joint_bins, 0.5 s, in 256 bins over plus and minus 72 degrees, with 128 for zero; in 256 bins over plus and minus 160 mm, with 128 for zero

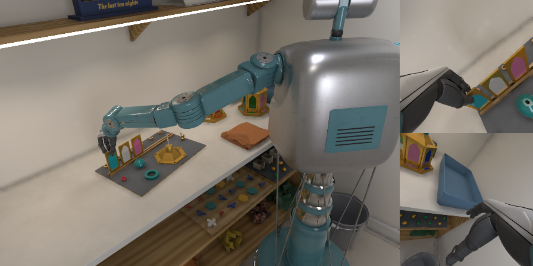R joints 10 25 -5 139 19 -102 23, 399 -253 142, 0 0 -100, 100 0 0, 96, tips 15 -12 123, 21 106 124, 4 106 125. L joints 117 124 -114 60 94 -41 -18, 114 832 112, 2 3 -100, -66 -75 -3, 0, tips 15 -40 125, 21 -55 125, 4 -55 126. Torso joints 346. Base. Camera -878 512 733, 87 -4 -50, -8 -100 -6

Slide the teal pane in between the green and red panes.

128 128 128 128 128 128 128 255 128 128 128 128 128 128 128 128 128 122 128 136 132 127 124 131 0 128 128 128 128 128 128 128 128 128 128 128 128 128
